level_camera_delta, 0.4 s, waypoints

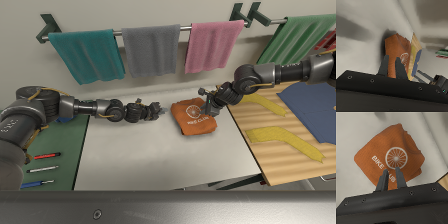R 183 562 415, -27 92 30, 20 -25 95, 20. L -21 611 444, 67 58 47, 61 -79 10, 18. Base. Head 0 54. Camera 1560, 0 81 58, 100 0 0

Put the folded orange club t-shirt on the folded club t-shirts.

R525509533487532519503 L500500500 B500500500
